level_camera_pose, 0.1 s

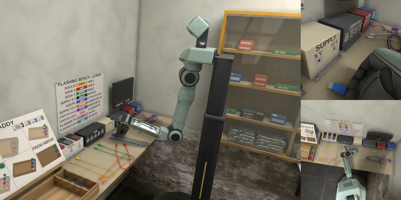R -194 808 1529, -42 90 12, 28 0 96, 0, tips 22 45 128, 25 63 130, 8 53 78, -14 51 70. Base. Camera 817, 2 31 95, 100 -7 0
R451702632458590512528500596000t500500500i500500500m500500500r500500500 B500500500

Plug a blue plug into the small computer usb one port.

R453696636458590512529501596000t500502499i500498499m500500502r500500501
